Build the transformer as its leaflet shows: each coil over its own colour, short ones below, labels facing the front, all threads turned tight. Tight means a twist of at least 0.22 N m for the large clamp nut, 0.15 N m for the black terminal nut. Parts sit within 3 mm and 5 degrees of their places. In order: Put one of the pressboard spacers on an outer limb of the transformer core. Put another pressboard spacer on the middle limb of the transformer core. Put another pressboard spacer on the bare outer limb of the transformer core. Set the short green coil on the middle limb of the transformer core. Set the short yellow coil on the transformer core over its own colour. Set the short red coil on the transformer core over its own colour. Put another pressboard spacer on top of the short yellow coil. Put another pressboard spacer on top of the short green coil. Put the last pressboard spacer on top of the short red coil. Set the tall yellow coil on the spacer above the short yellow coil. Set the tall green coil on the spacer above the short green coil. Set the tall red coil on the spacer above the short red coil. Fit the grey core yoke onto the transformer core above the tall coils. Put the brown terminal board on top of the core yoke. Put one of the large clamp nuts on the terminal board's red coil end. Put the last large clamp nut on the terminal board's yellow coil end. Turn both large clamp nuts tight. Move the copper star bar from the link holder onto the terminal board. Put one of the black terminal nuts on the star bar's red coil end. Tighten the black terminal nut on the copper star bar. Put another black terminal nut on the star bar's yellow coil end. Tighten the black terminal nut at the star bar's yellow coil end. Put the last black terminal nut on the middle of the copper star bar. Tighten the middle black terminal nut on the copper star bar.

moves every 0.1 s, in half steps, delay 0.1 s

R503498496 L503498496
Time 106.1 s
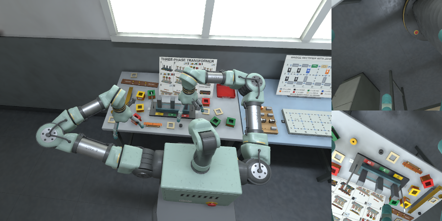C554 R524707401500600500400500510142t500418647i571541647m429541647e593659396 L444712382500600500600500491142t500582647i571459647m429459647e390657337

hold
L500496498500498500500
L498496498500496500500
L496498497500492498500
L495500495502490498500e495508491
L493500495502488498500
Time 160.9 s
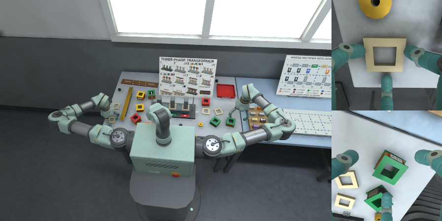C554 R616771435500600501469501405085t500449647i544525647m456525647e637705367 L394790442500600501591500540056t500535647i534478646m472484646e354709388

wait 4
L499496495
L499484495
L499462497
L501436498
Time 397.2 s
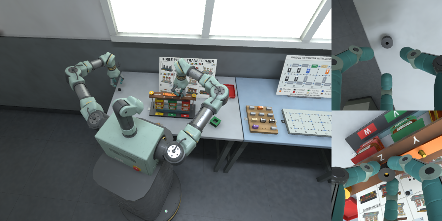C554 R520743461501600500460500592022t500480646i519499645m490515645e563686406 L398771518500600500599500515042t500529647i525485647m474485646e358697461

hold
Rm498501500
Rt500499501i501505501m496499501
Rt500498501i501507501m495497501
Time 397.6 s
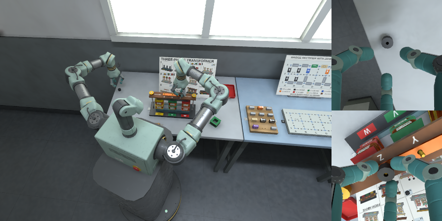C554 R520743461501600500460500592027t500478645i521503645m486516645e563686406 L398771518500600500599500515042t500529647i525485647m474485646e358697461

Ri501507501m495497501
Ri501505501m496498501
Rm497499501
Ri500502501
hold
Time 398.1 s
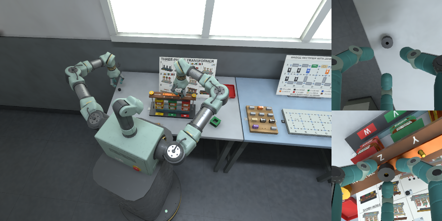C554 R520743461501600500460500592032t500476646i521511646m480513646e564686406 L398771518500600500599500515042t500529647i525485647m474485646e358697461

Ri500501500
R501494496 L500502497
R505474491500498500500t500499500 L500524497
R512450481500492500500 L500550497e515520514
R531438452501484501500e530468459 L501570496e519528518
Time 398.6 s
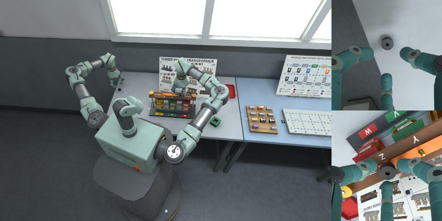C554 R520741461501600500460500591032t500476646i521512647m479513646e564685405 L398774518500600500599500515042t500529647i525485647m474485646e358697461

R551440422500476500500e553472435 L503576497500500500500
R570460396500468500500e572484411 L501564496
R580476383500462500500e577488394 L503542497t500496500i496502500m503502500
R584492376499456501500e576498385 L500520497t500488500i490506500m510506500
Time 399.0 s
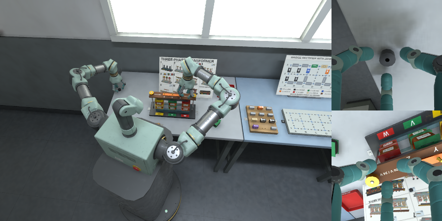C554 R530732446500600501445499584033t500475646i521512647m479513646e572680394 L398788518500600500599500515042t500529647i525486647m474485646e360703463

R582496374497454500500 Lt500488500i490506500
R581498376499452499500 Lt500489500i490506500m510506500
R583500377499452499500 Lt500497499i496502499m504502499
R583500377499454499500 Lt500494497i491505495m508505496
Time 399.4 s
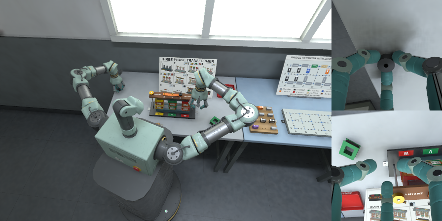C554 R545731424500600501423499564033t500475646i521512647m479513646e586680370 L398790518500600500599500515021t500517647i516491647m483490647e360704464

R584500376497456500500 Lt500490494i486508491m514508492
R583498377499460499500 L501498499t500489494i485509491m514508492
R581498382500466500500 Li486508492
R566498400500476500500
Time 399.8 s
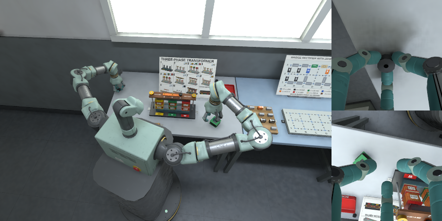C554 R561731401500600501408500540033t500475646i521512647m479513646e594684343 L398790518500600500599500515018t500516646i515491646m484492646e360704464

R549500425499484499500 Lm514506493
R528498458
R511498483
hold
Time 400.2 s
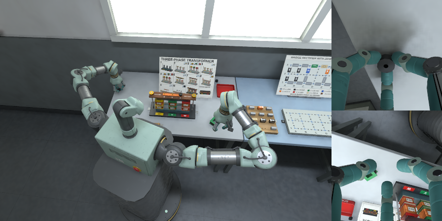C554 R570732388500600501405500531033t500475646i521512647m479513646e594690325 L398789518500600500599500515018t500516645i515491646m484491646e361704464

hold
hold
hold
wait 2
L497496497
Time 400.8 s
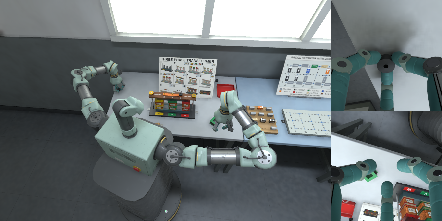C554 R570732388500600501405500531033t500475646i521512647m479513646e594690324 L398790518500600500599500515018t500516645i515491646m484491646e361704464

R499496499
R499496499
L500498497
hold
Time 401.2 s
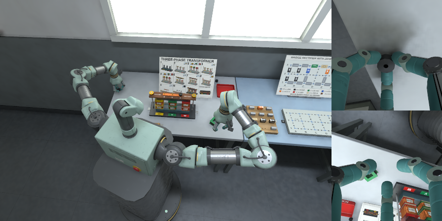C554 R569731389500600501405500531033t500475646i521512647m479513646e594690325 L397790518500600500599500515018t500516645i515491646m484491646e360704464

Lt500491496i486509492
L501488499
L504470496500498500500
L519452488500484500500
L543442477500462500500
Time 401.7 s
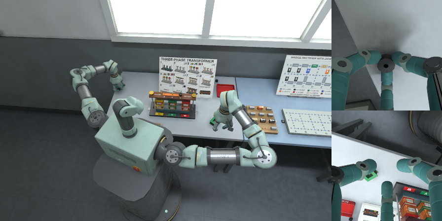C554 R569731389500600500405500531033t500475646i521512647m479513646e594690325 L398787518500600500599500516018t500517646i515492646m484491646e360704464

L567438467500442500500
L582436459500430500500
L589436455500426500500
L589436455499424501500
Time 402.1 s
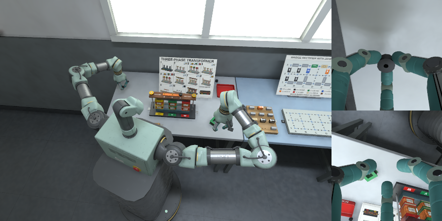C554 R569731389500600501405500531033t500475646i521512647m479513646e594690325 L411776512500600500586500550018t500517646i515492646m484491646e361699464

L589436455497422500500
R499498499 L589436455500422500500
L591438453500422500500
L591440453500420500500e554468518
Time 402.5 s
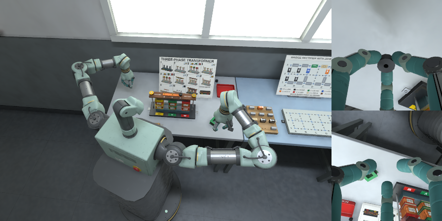C554 R570731389500600500405500531033t500475646i521512647m479513646e594690325 L428764504500600500552500585018t500517646i515492646m484491646e368694466

L589440455499420499500
L589440455499420499500
L589440455499422499500
L589438455500422500500
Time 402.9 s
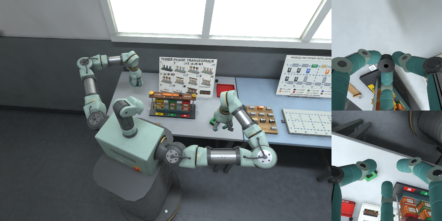C554 R570732389500600501405500531033t500475646i521512647m479513646e594690325 L445753496500600500503500600018t500517646i515492646m484491646e378688470

L589438455500422500500
L591440453500422500500
L589446449500420500500
L587452445499420499500
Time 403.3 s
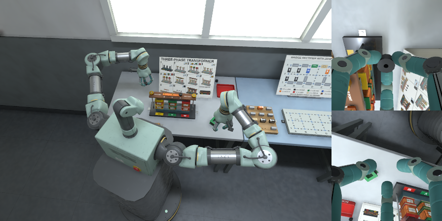C554 R570732389500600501405500531033t500475646i521512647m479513646e594690325 L462742487500600500455500589018t500517646i515492646m485491646e391682472

L586460441499420499500
L584470434499420499500
L583484430500422500500
L580498427500422500500
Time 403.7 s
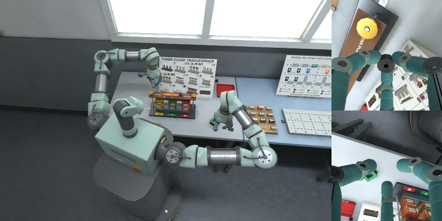C554 R570732389500600501405500531033t500475646i521512647m479513646e594690325 L479736476500600500417500555018t500517646i515492646m485491646e406679472

L569508433500430500500
L552514447500444500500
L532514467499462499500
L514508485
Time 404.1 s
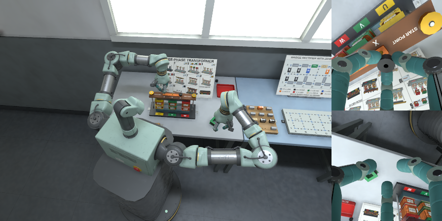C554 R570732388500600501405500531033t500475646i521512647m479513646e594690325 L491738465499600500401499517018t500517646i515492646m485491646e420681472

hold
hold
Li486509492m514505493
hold
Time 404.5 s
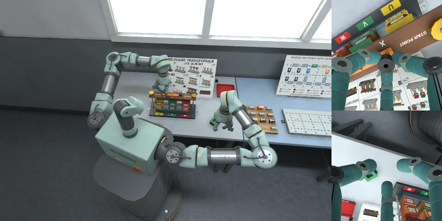C554 R570731389500600501405500531033t500475646i521512647m479513646e594690325 L492739464500600500401500512018t500517646i515492646m485491646e422682472

hold
hold
L494498500
hold
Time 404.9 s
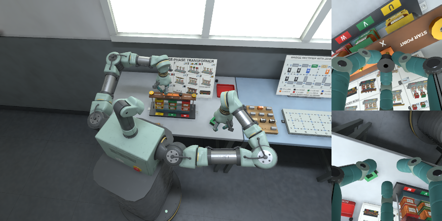C554 R570732389500600501405500531033t500475646i521512647m479513646e594690325 L492738464500600499401500512018t500517646i516492646m485491646e422682472

hold
hold
L497500500i485508492m513507493
L499500501
L497502503499500501500
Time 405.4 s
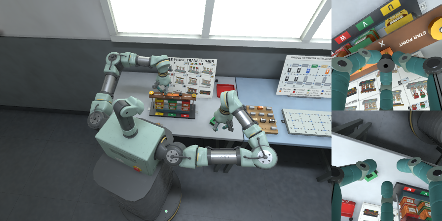C554 R570732389500600501405500531033t500475646i521512647m479513646e594690325 L492739464500600499401500512018t500517646i516492646m485491646e422683472

L497502503
L497504500
L499504499
L497504497
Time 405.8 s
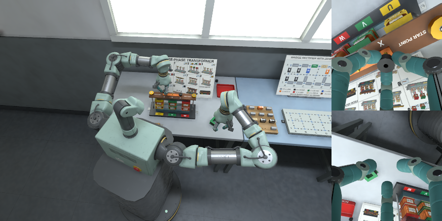C554 R570732389500600501405500531033t500475646i521512647m479513646e594690325 L492740465499600499401500512018t500517646i516492646m485491646e422683472

L496504499
L496504499
L497506500
L497506500
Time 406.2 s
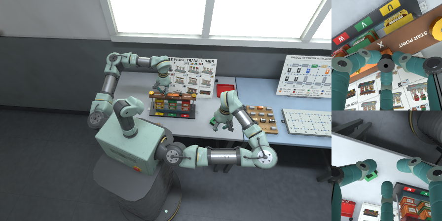C554 R570732389500600501405500531033t500475646i521512647m479513646e594690325 L492741465499600499401500512018t500517646i516492646m485491646e422684473

L496504499
L496502499
hold
hold
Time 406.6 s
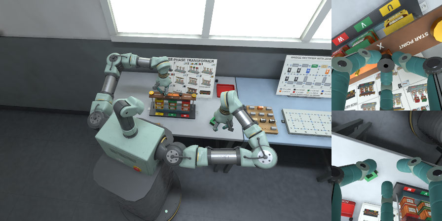C554 R570732389500600501405500531033t500475646i521512647m479513646e594690325 L492742465499600499401500512018t500517646i516492646m485491646e422685473

Li485507492m512508493
hold
Li484508491m513508493
L499500499
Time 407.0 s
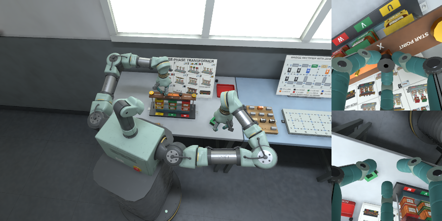C554 R570732388500600501405500531033t500475646i521512647m479513646e594690325 L492742465499600499401500512018t500517646i515491646m485492646e422685473

L499502499t501490495m514507492
L497504500
L496504499500508500500
L497502500500546500500
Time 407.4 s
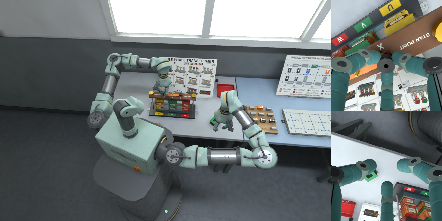C554 R570732389500600501405500531033t500475646i521512647m479513646e594690325 L492743465499600499401500512018t500517646i515491646m485492645e422685473

L497500500500590500500
L497500500500620500500
L499500499500630500500
L499500499500632500500t501490496i484510491m515506493
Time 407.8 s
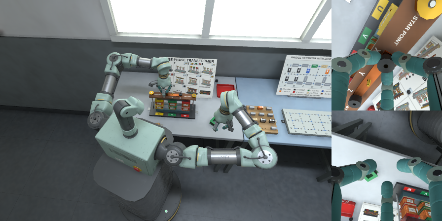C554 R570732388500600501405500531033t500475646i521512647m479513646e594690325 L492743465499600499423499564018t500516645i515491646m484492645e423683473

L499498499500632500500
L499498499500632500500
L499500499501632501500
L497500497500632500500
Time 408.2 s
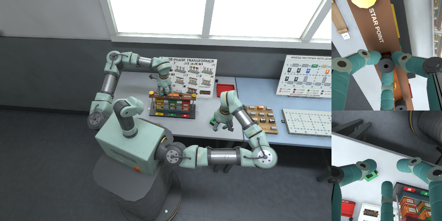C554 R570732389500600501405500531033t500475646i521512647m479513646e594690325 L492743465498600501497499600018t500516646i515491646m484492645e423680471

L497500497500632500500
L497500497500632500500
L497500497500632500500
L497500497500630500500
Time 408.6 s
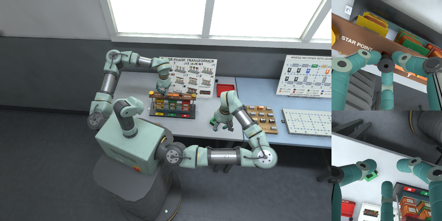C554 R570732389500600501405500531033t500475646i521512647m479513646e594690325 L493743465499600502573499568018t500516646i515491646m484492645e423677470

L496500499500630500500i485511491m515505493
L496500499500632500500
L494500497500632500500
L496500499500632500500
